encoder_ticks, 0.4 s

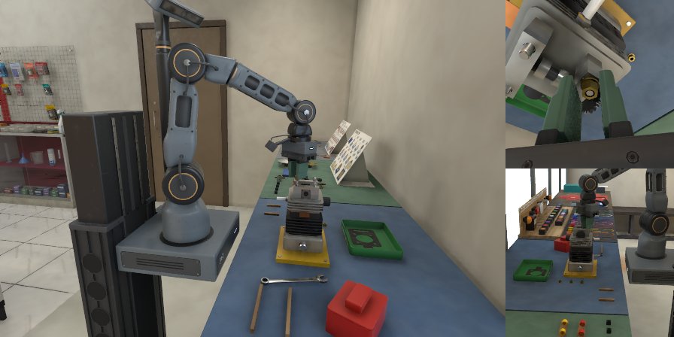R joints -21 -2 119 0 63 153, 380 120 230, 0 -1 -100, -75 67 0, 20. Torso joints 520. Base. Camera 382 -715 456, -16 96 -25, 99 17 1
1812,2025,3400,2045,2768,3785,20,520,0,0,2048

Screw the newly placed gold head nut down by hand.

1812,2024,3401,2044,2766,3164,20,520,0,0,2048
